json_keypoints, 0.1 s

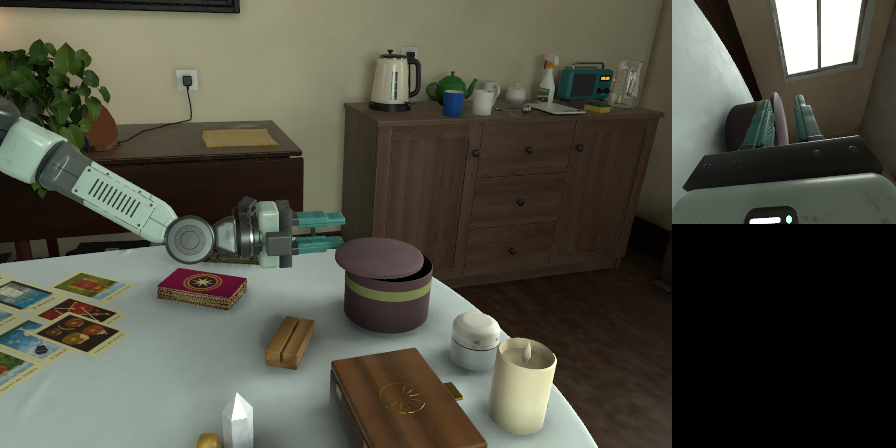R 619 237 113, 100 -7 0, 0 -1 100, 30. Camera 371 -524 446, 29 88 -37, 95 -30 3
{"arm": {"points": [499.0, 245.7, 112.8, 618.7, 237.3, 87.9, 618.7, 237.0, 138.0]}}

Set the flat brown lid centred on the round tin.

{"arm": {"points": [505.3, 235.9, 112.9, 625.1, 227.6, 87.9, 625.0, 227.2, 138.0]}}
